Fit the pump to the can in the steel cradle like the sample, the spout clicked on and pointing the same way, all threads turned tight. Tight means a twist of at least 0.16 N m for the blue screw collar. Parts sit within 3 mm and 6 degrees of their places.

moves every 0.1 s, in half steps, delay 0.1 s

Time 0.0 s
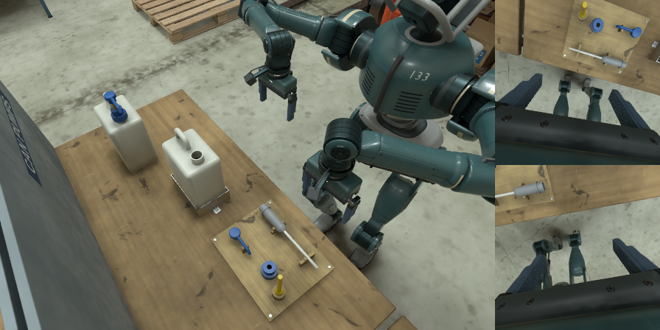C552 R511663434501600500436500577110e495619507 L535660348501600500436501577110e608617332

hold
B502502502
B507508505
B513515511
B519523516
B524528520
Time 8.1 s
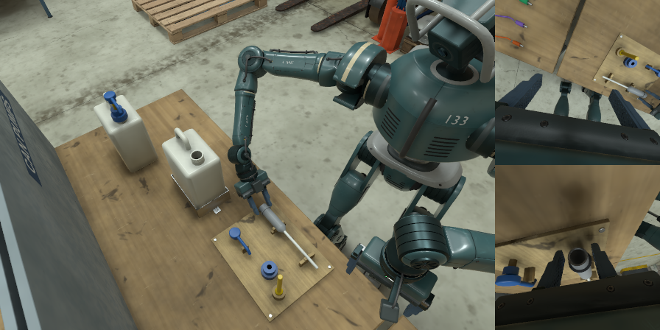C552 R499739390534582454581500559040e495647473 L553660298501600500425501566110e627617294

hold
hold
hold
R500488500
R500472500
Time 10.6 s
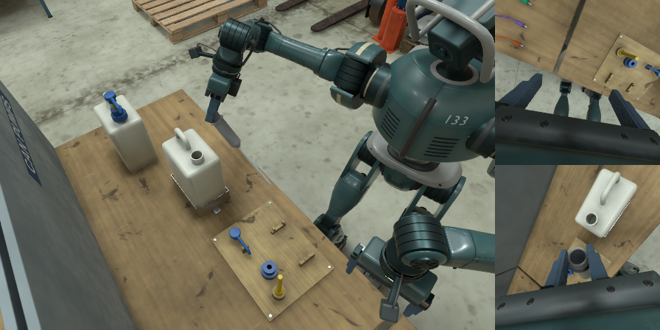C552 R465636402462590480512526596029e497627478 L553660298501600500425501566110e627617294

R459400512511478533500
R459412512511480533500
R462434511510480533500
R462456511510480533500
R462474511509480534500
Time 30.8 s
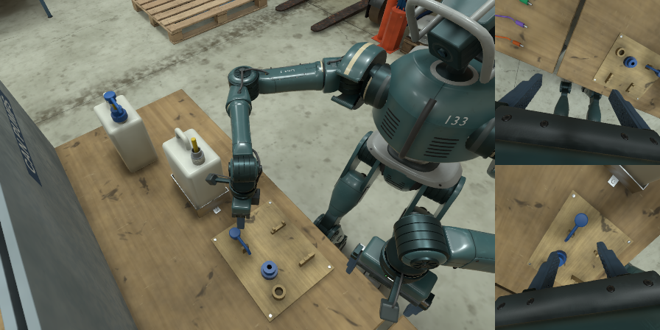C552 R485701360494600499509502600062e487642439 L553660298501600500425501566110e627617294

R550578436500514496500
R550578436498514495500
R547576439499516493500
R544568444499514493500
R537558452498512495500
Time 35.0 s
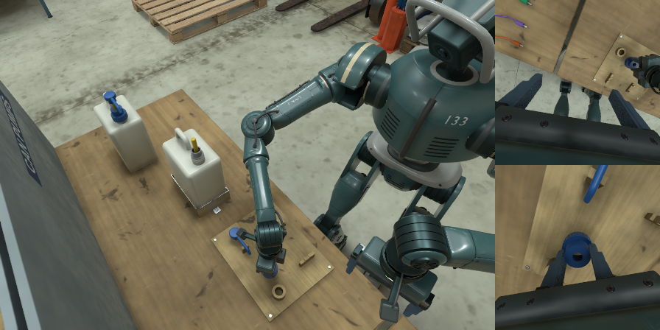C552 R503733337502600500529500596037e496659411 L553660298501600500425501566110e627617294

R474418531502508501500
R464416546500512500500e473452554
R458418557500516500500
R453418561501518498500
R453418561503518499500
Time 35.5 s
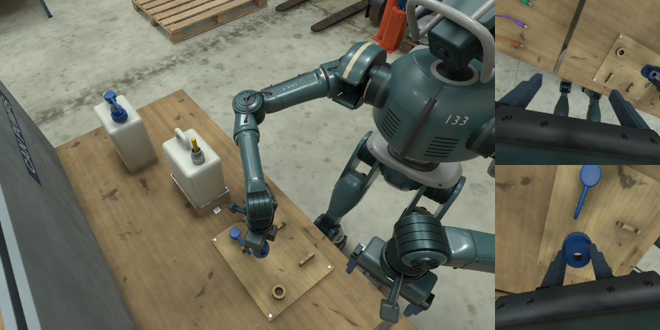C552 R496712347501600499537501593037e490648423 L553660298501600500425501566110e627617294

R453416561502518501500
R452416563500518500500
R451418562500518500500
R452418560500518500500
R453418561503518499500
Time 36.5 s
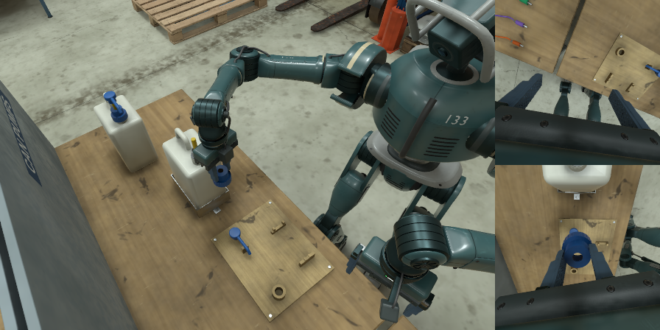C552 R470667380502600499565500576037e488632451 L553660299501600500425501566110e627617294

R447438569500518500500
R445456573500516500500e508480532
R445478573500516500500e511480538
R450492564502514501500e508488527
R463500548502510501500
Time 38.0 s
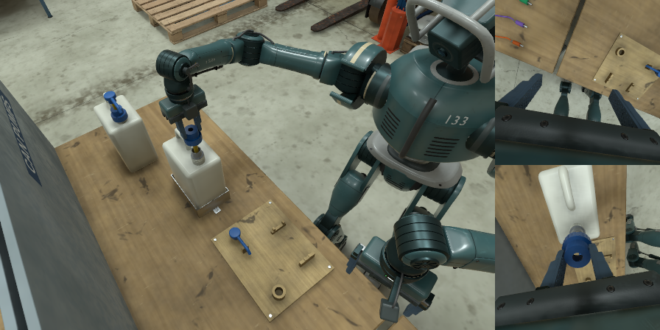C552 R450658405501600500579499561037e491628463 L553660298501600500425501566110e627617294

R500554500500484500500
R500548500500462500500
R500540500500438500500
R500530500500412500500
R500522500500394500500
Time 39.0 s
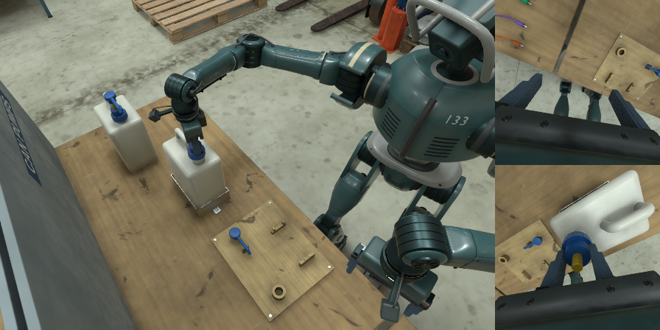C552 R450674405501600499457501590037e492633467 L553660299501600500425501566110e627617294

R500502500500454500500
R500498500500478500500
R500500500
hold
hold
R500506500500550500504
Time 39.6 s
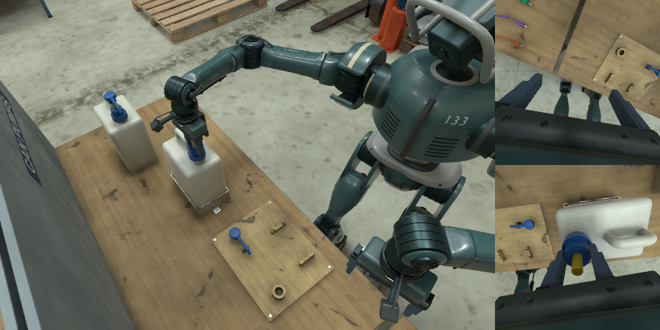C552 R450674405501600499433501574037e492634467 L553660298501600500425501566110e627617294

R500510500500598500500
R500508500500620500500
R500504500500620500500e503494504
R500504500500622500500
R502504501500622500500
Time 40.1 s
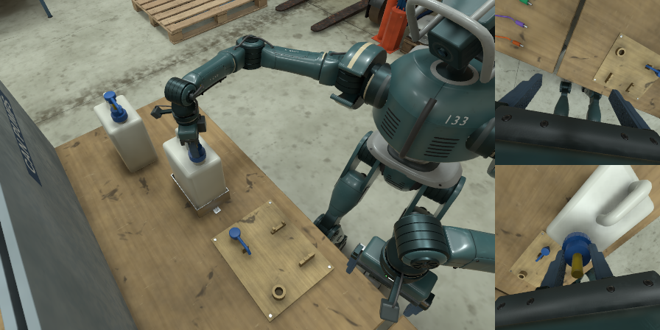C552 R450675405501600499505501600038e492634467 L553660299501600500425501566110e627617294

R502504501500622500500
R500504500500620500500
R500504500500620500500
R501504498500622500500
R503504499500622500500
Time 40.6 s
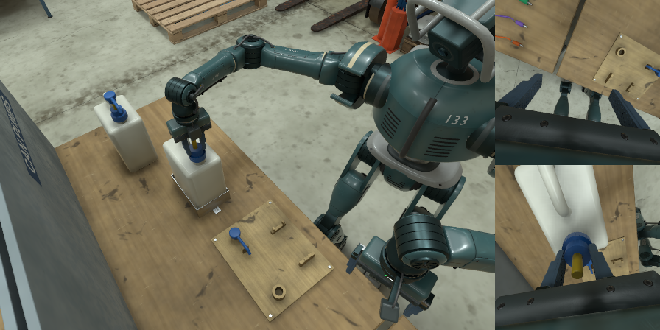C552 R450676405501600499591500541038e492634467 L553660299501600500425501566110e627617294

R503504499500622500500e503496504
R500504500500622500500
R500504500500620500500
R500504500500620500500
R501504498500622500500
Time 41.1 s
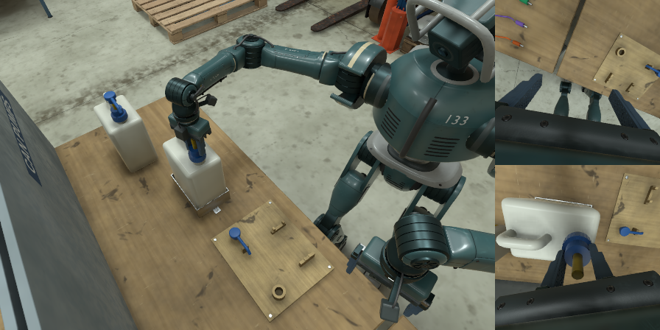C552 R450676405501600499577499436038e492634467 L553660299501600500425501566110e627617294

R501504498500622500500
R501504498500622500500e502494501
R500504500498622499500
R500504500498622499500
R500504500500620500500
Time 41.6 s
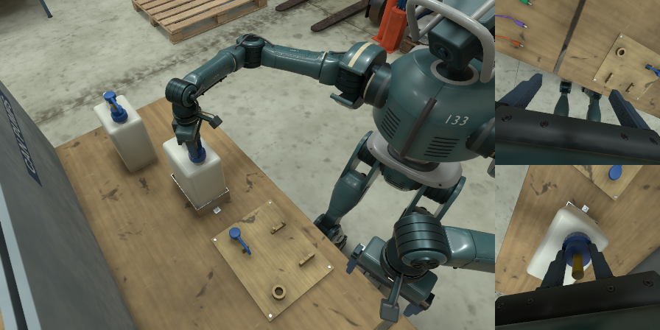C552 R450676405501600499477499403038e492633467 L553660298501600500425501566110e627617294

R501504498500620500500
R500504500500622500500
R500504500500622500500
R500504500500622500500e503498504
R500504500500614500510
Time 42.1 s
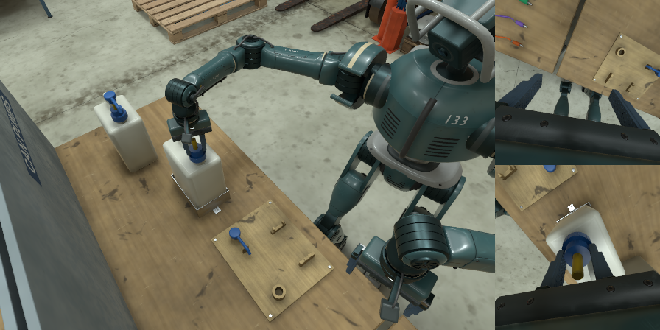C552 R450676405501600499403501477038e492634467 L553660298501600500425501566110e627617294

R500504500500572500509
R500504500500528500500
hold
R502500501500492500500
R500498500500448500500
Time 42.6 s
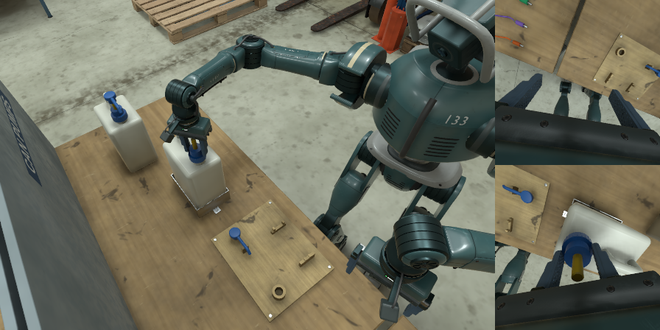C552 R450677405501600499405501531047e492634467 L553660299501600500425501566110e627617294

R500496500500404500500
R500496500500382500500
R500498500500378500500
R500500500500376500500e502492501
R500500500500376500500
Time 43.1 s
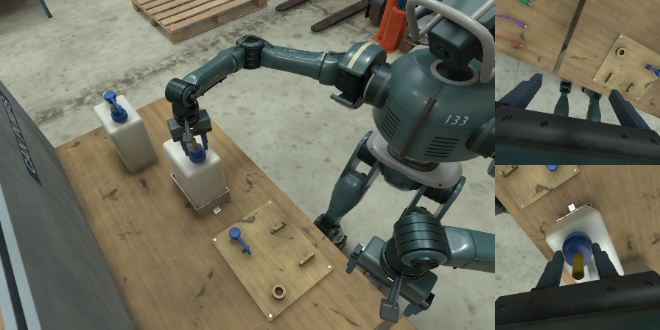C552 R450676405501600499411501454047e492634467 L553660298501600500425501566110e627617294

R501500498500378500500
R500500500500378500500
R500500500500378500500
R500500500500376500500
R500500500500376500500
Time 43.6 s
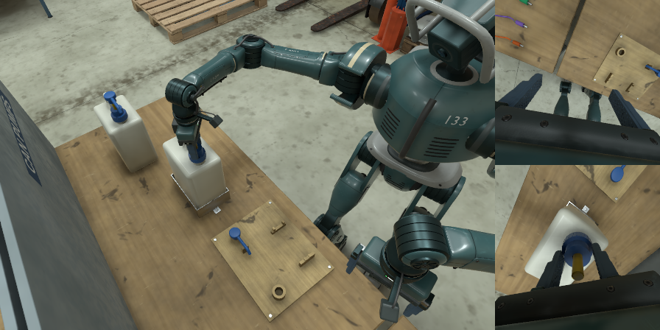C552 R450676405501600499503499400047e492634467 L553660298501600500425501566110e627617294

R500500500500378500500
R500500500500378500500
R500500500500378500500e503494504
R500500500500378500500
R500500500500376500500
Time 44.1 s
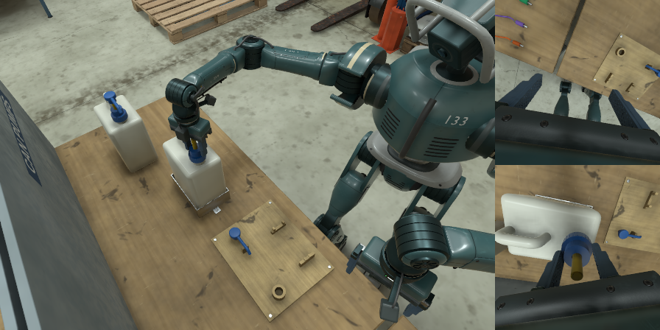C552 R450676405501600499591499459047e492634467 L553660299501600500425501566110e627617294

R500502500500376500500
R500500500500378500500
R500500500500378500500
R500500500500376500500
R500500500500376500500
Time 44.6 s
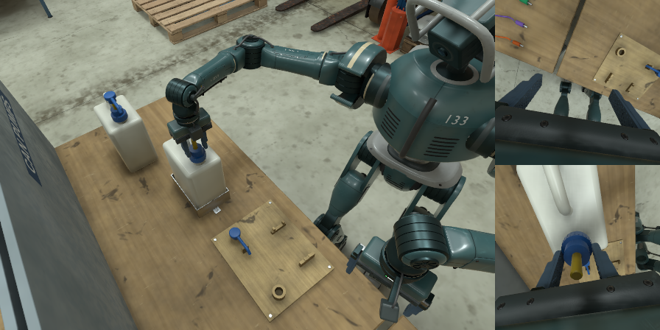C552 R450676405501600499576500565047e492634467 L553660299501600500425501566110e627617294

R500500500500378500500e499494497
R500500500500378500500
R498500499500378500500
R500500500500376500500
R500500500500384500494
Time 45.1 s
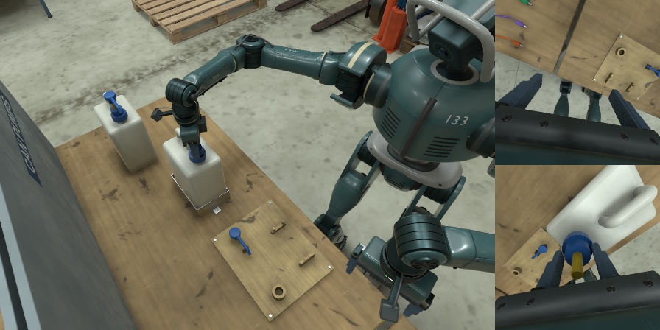C552 R450676405501600499475501597047e492634467 L553660298501600500425501566110e627617294

R500500500502428501500
R500500500502472501494
hold
R500500500500500500494
hold
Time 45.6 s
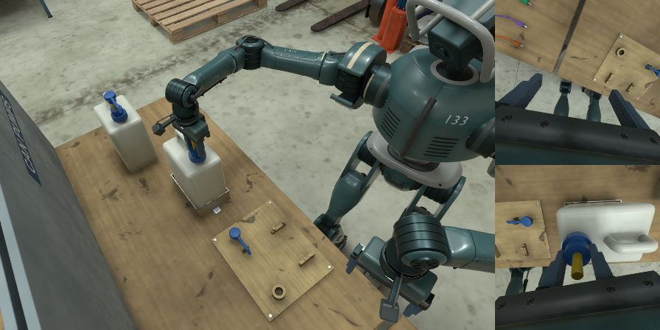C552 R450676405501600500427501569038e492634467 L553660298501600500425501566110e627617294

hold
hold
R500500500500550500500
R500500500500600500500
R500500500500622500500e502492501
R500500500500622500500
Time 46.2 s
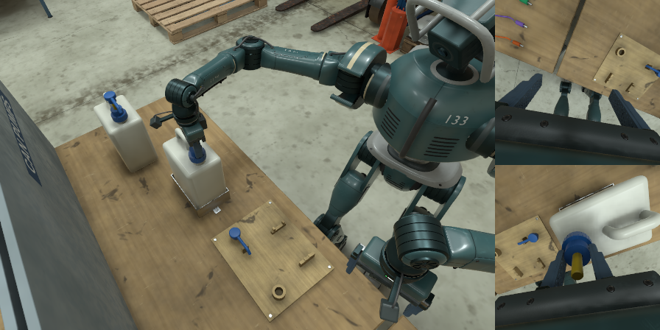C552 R450676405501600500466501594037e492635467 L553660298501600500425501566110e627617294

R500500500500624500500
R500500500500624500500
R500500500499624502500
R502500501499622502500
R500500500500622500500
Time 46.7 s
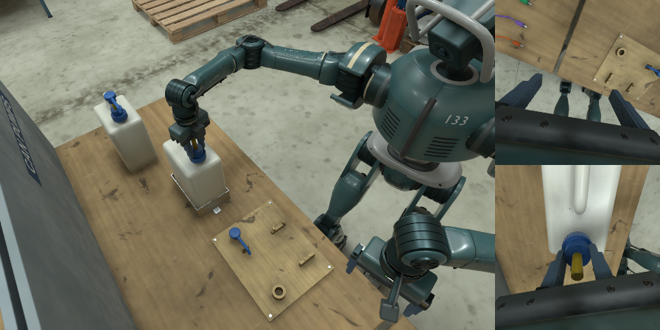C552 R450677405501600499570500571037e492634467 L553660298501600500425501566110e627617294

R500502500500622500500
R500502500500624500500e502492501
R500500500500624500500
R500500500500624500500
R500502500500622500500
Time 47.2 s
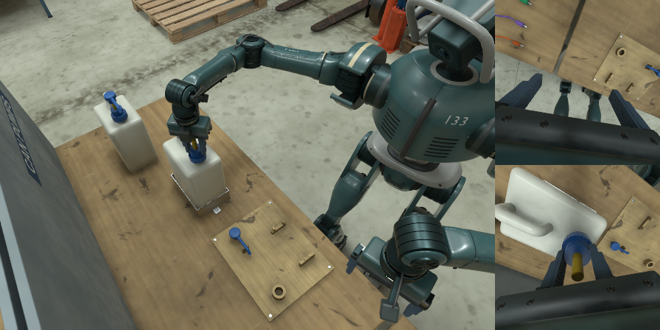C552 R450677405501600499595499468037e492634467 L553660298501600500425501566110e627617294

R502500501500622500500
R502500501500622500500
R500502500500624500500
R500502500500624500500
R500502500500622500500e500496500
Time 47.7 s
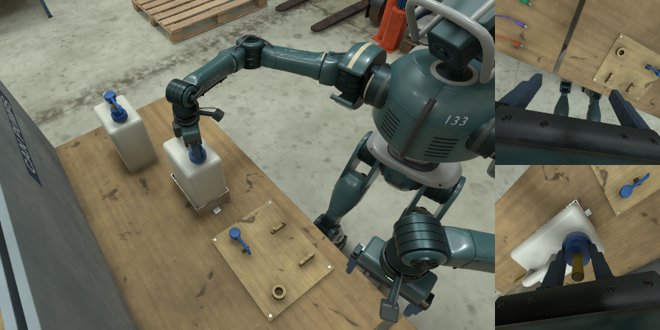C552 R450677405501600499512499401037e492634468 L553660298501600500425501566110e627617294

R500502500500622500500
R500502500500624500500
R500502500500624500500
R500502500500622500500
R500502500500622500500
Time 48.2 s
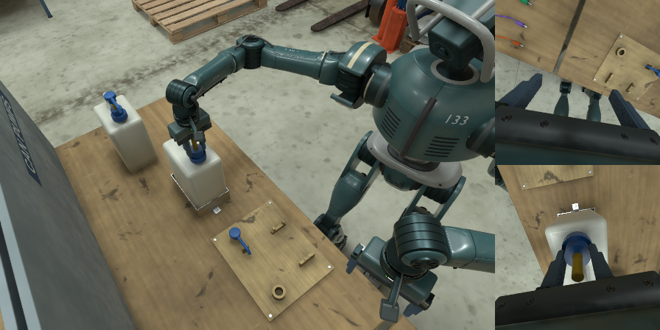C552 R450677405501600499423500436037e492634468 L553660298501600500425501566110e627617293

R502502501500624500500e499494497
R500500500500616500510
R500500500500574500500
hold
R500500500500504500500
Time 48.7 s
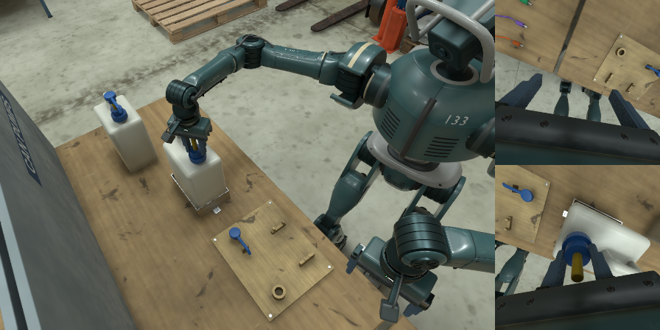C552 R450677405501600499405501530037e492634467 L553660298501600500425501566110e627617294

hold
hold
R500500500500492500500
R500500500500456500500
R500500500500418500500
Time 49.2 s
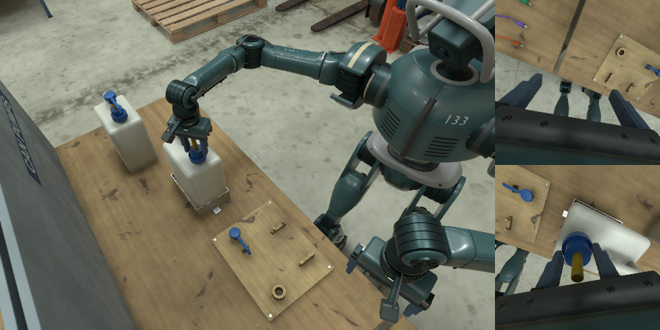C552 R450677405501600499403501525047e492634467 L553660298501600500425501566110e627617294

R500500500500398500500
R500500500500394500500
R500500500500394500500
R500500500500394500500
R500500500500394500500e502492501
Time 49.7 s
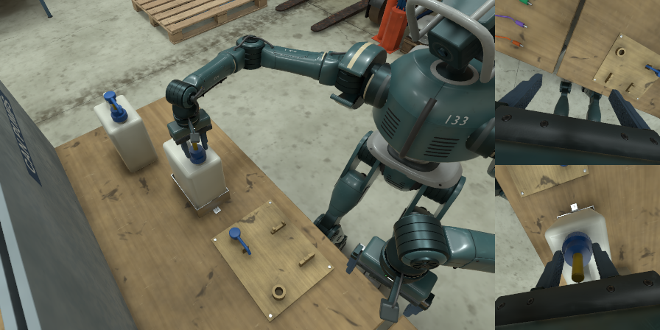C552 R450677405501600499422500438047e492634467 L553660299501600500425501566110e627617294

R500500500500394500500
R500498500500394500500
R500500500500394500500
R500500500500394500500
R500500500500394500500
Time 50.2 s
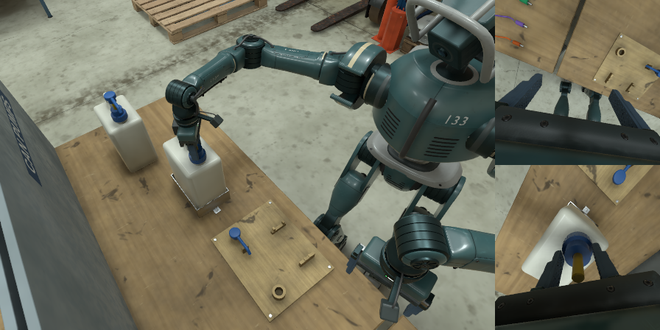C552 R450677405501600499507499400047e492634467 L553660298501600500425501566110e627617294

R500502500500394500500
R500502500500400500494
R500500500500436500500
R500498500500476500494
R500500500500496500494
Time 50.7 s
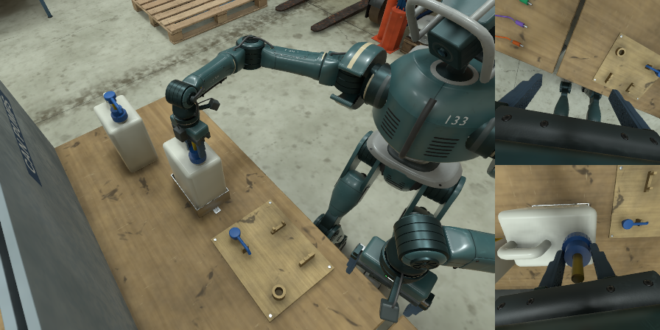C552 R450677405501600499574499433041e492635467 L553660298501600500425501566110e627617294

R500500500
R500500500500500500494
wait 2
R500500500499508502500
R500500500500544500500
R500500500500584500500e500496500
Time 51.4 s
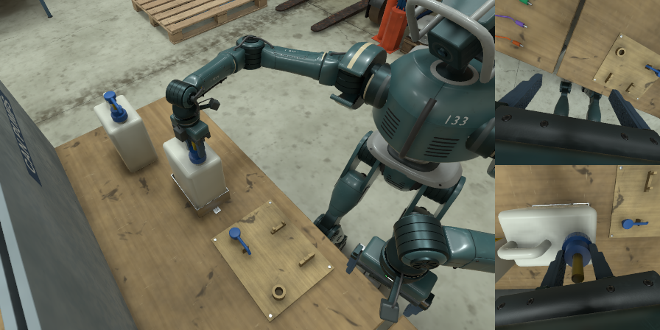C552 R450677405501600499571499429038e492635467 L553660299501600500425501566110e627617294

R500500500500604500500
R500500500500608500500
R500500500500608500500
R500500500500608500500
R500500500500608500500e502494501
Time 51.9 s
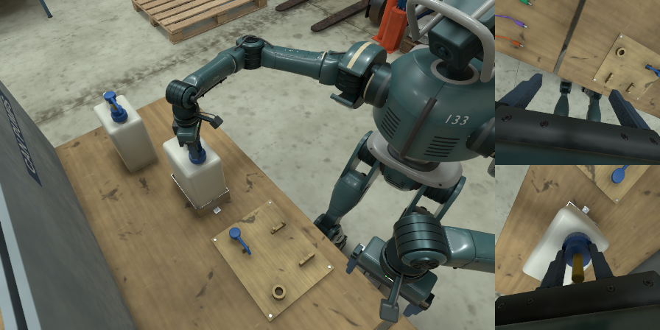C552 R450677405501600499485499401038e492634467 L553660298501600500425501566110e627617293

R500500500500610500500
R501500503500610500500
R501502503500610500500
R500502500500608500504
R499502502501602498504
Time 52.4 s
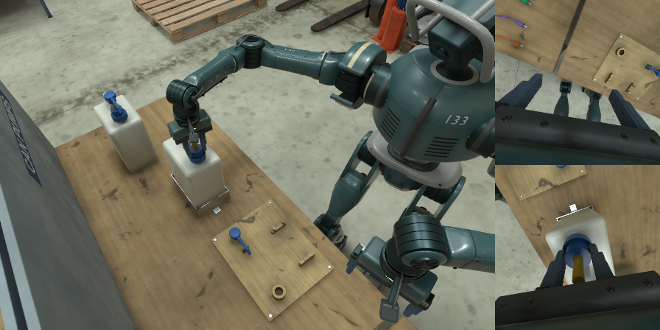C552 R450677405500600498409499458039e492634468 L553660298501600500425501566110e627617294

R501502503501568498500
R502502501501528498500
hold
R502502501501504498500
hold
R502502501501504498504
hold
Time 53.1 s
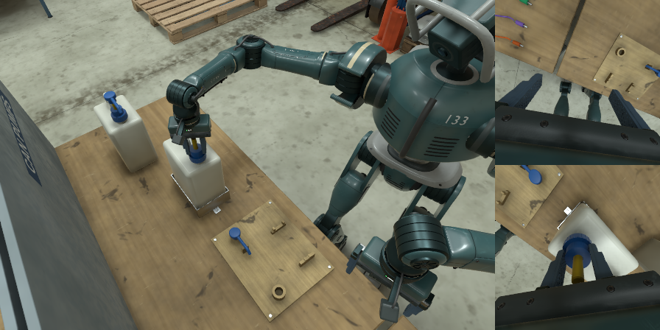C552 R450677405500600499400500495037e492634468 L553660298501600500425501566110e627617294

hold
R502502501501504498515
hold
hold
hold
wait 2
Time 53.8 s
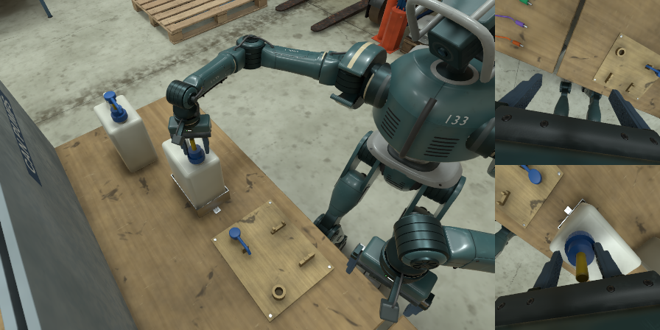C552 R450678405501600499400501496052e492634468 L553660299501600500425501566110e627617294

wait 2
R498488499500498500508
R498474499500496500500
R501450498500492500500
R501432498500490500500
R506424489500486500500e495472479
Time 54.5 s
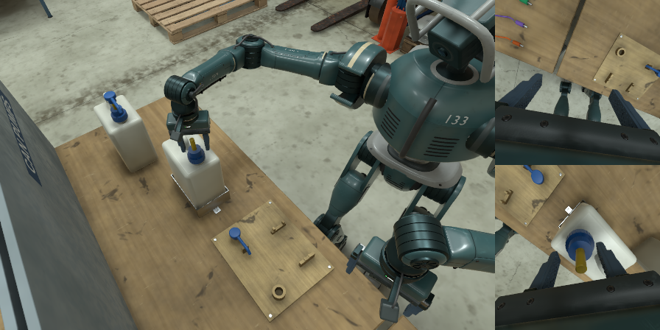C552 R450672405501600499400501493060e492633467 L553660298501600500425501566110e627617294

R515430476500484500500
R527454458500484500500
R537486445500484500500
R540524438500484500500
R539554439500484500500
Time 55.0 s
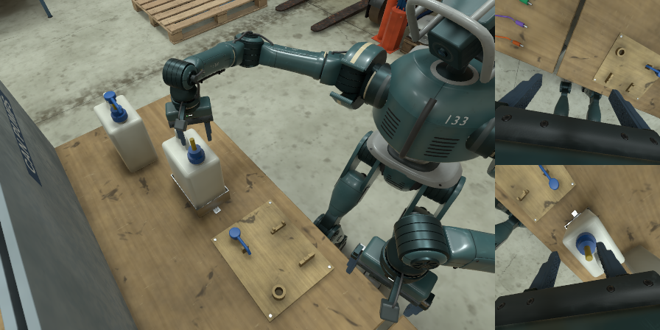C552 R455658397501600499402501480060e490628460 L553660298501600500425501566110e627617294

R535580448500484500500
R527592458500484500500
R524600463498484499500
R524602463498484499500
R524600463500484500500e496522478
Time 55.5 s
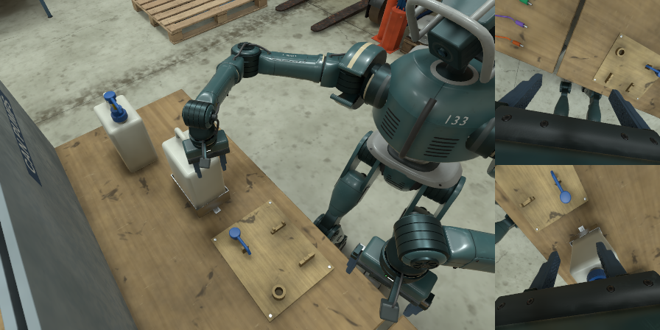C552 R464679384501600500406501466060e489634455 L553660299501600500425501566110e627617294

R524600463500484500500
R523600462500484500500
R522600464498486499500
R524600463500486500500
R524598463500484500500
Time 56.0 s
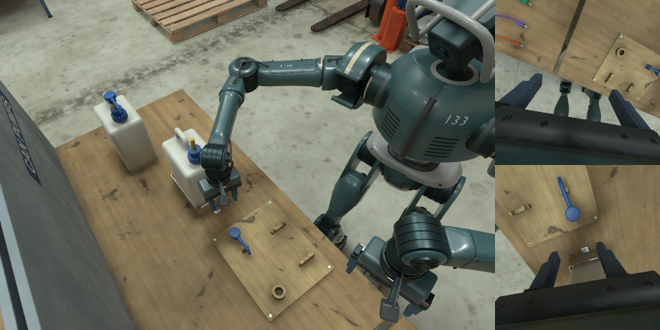C552 R470706374501600500412501453060e488642447 L553660298501600500425501566110e627617294

R520588468499486502500
R517576473497488501500
R513552480498492499500
R508532489500494500500
R503514495
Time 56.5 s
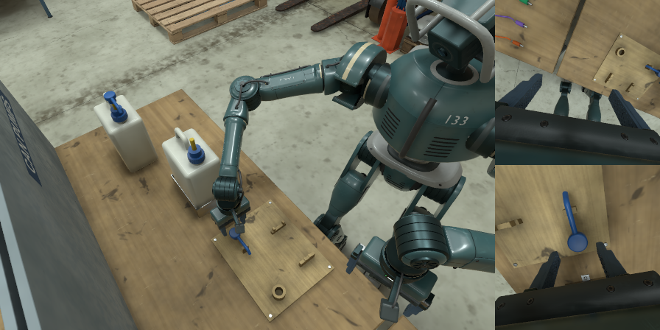C552 R476727366502600500418501443060e488651438 L553660298501600500425501566110e627617294

hold
hold
hold
R499508502500500500490
R499518502
R500528500
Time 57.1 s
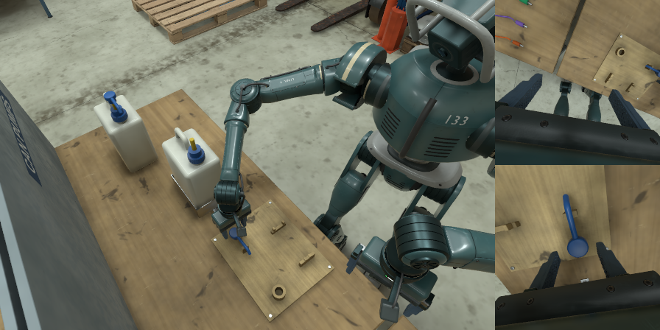C552 R476730365501600500419501442060e489652437 L553660298501600500425501566110e627617294

R500532500
R499526502
R500518500
R500508500
hold
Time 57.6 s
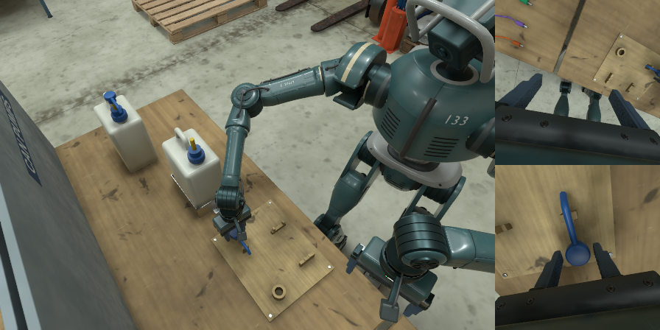C552 R476736365501600500419501442050e489655436 L553660299501600500425501566110e627617294

hold
R500500500500500500460
R500500500500500500460
R500500500500500500460
R500500500500500500460
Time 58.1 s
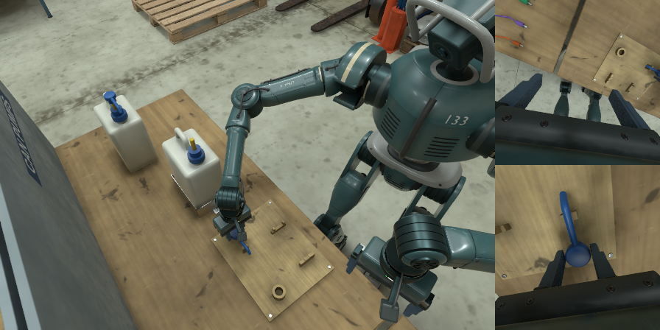C552 R476737366501600500419501442038e489655436 L553660298501600500425501566110e627617294

hold
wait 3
R500490500
R500478500
R499458502
R498440504e493470512
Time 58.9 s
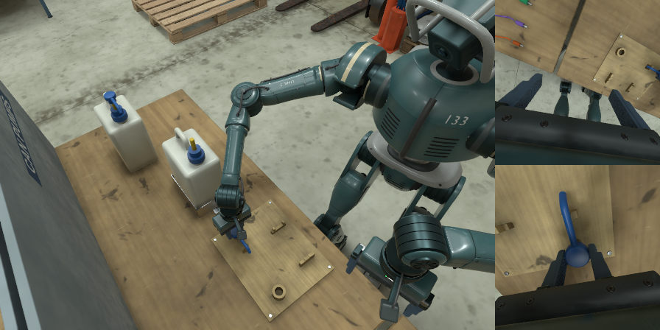C552 R476734366501600500419501442036e489654436 L553660298501600500425501566110e627617294

R492420511e493458526
R488408518
R480400528
R477398533
R476396537
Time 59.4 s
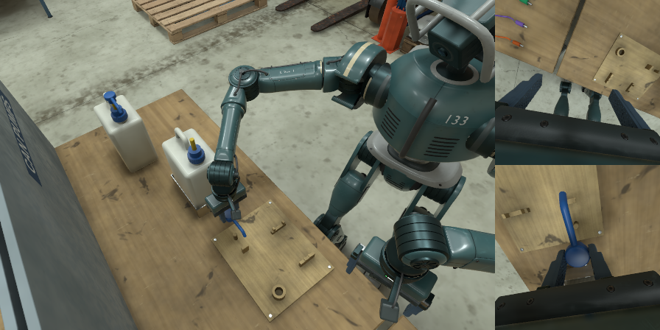C552 R473713369501600499419500442036e488645443 L553660299501600500425501566110e627617294

R476396537
R476396537
R474396536
R473396538
R473396538
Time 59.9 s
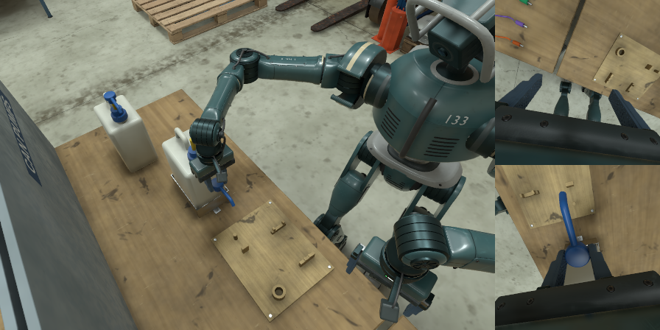C552 R466682380501600499419501441036e488636452 L553660298501600500425501566110e627617294

R475400539e506462514
R473404542
R466420550
R459442560
R455466567
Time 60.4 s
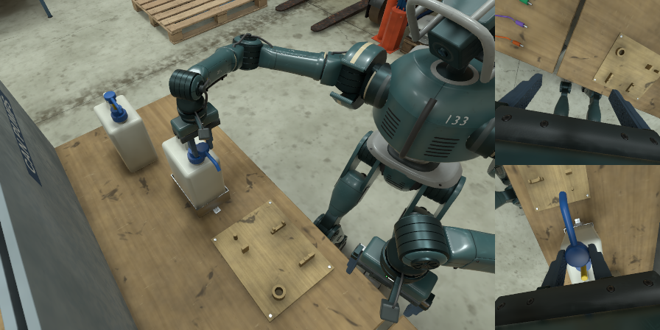C552 R458658392501600499419501441036e490627457 L553660298501600500425501566110e627617294

R456484565
R466496550
R478500532
R491500513
hold
